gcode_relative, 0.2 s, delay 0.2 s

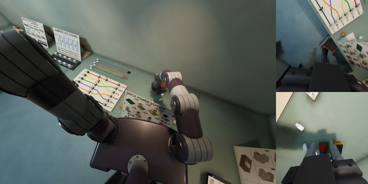R 532 -47 63, 0 1 -100, 76 65 1, 46. L 193 424 400, 0 0 -100, 50 -87 0, 38. Base. Head 12 60. Camera 8 15 927, 49 10 -87, 21 -98 0

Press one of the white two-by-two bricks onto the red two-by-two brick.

T1 G91 G1 X-16.4 Y23.4 Z0.8 A0.5 B1.0 C7.6 S46.4
